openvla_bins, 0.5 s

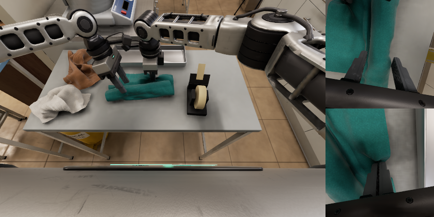R -41 -132 564, 0 47 88, 0 -88 47, 2. L -141 -87 496, 31 62 72, 0 76 -65, 46. Base. Head 0 62. Camera 1252, 0 -47 -88

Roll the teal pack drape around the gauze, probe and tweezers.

128 128 128 128 128 128 7 119 108 132 145 112 140 85 128 128 128 128 128
